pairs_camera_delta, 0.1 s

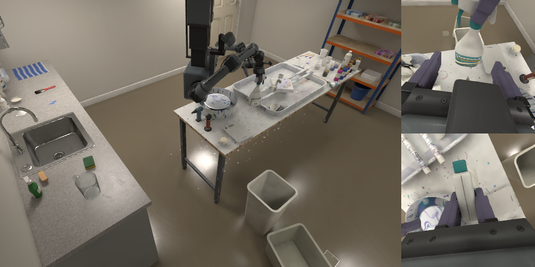R 473 -431 1924, 18 68 71, 30 65 -69, 28. L 444 -502 2024, 25 93 -26, -95 19 -24, 94. Base. Camera 1324, 2 -73 -68

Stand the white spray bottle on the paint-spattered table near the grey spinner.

R: position x=+1 y=-2 z=-2 rotation rx=+0.0 ry=+0.1 rz=-0.1 grip=-28 | L: position x=+1 y=+0 z=+0 | base forward=-1 left=+1 turn_left=+0.3
